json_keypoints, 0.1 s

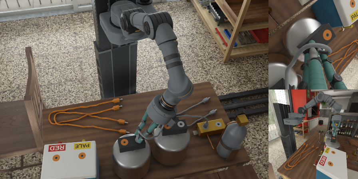R 665 -167 255, -2 -47 -88, -3 -88 47, 26. Base. Camera 1185 -429 1265, -58 25 -77, 39 92 1
{"arm": {"points": [667.1, -110.2, 361.1, 665.5, -146.1, 244.3, 664.3, -187.0, 266.0]}, "base": [0.0, 0.0, 0.000]}

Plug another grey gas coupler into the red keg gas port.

{"arm": {"points": [668.4, -109.0, 360.9, 667.2, -142.6, 242.8, 666.3, -188.0, 267.0]}, "base": [0.0, 0.1, 0.000]}
